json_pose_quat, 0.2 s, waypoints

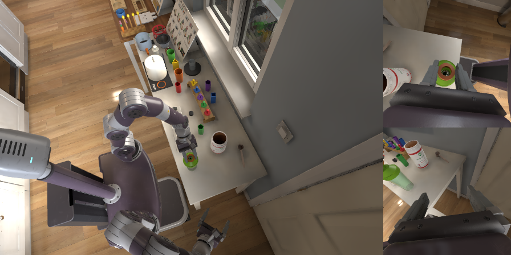R 379 -249 189, 61 54 -58, 66 -75 0, 94. L 349 56 208, 1 -55 -83, -100 -3 1, 41. Base. Camera 307 -255 1228, 9 42 -90, 95 -30 -5
{"right": {"position": [0.379, -0.249, 0.189], "rotation": [0.163, -0.831, -0.315, -0.429], "gripper": 0.094}, "left": {"position": [0.349, 0.056, 0.208], "rotation": [0.203, 0.689, -0.665, 0.204], "gripper": 0.041}, "base": [0.000, 0.000, 0.000]}

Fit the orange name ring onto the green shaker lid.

{"right": {"position": [0.378, -0.248, 0.189]}, "left": {"position": [0.349, 0.060, 0.208], "rotation": [0.201, 0.690, -0.665, 0.205], "gripper": 0.031}}
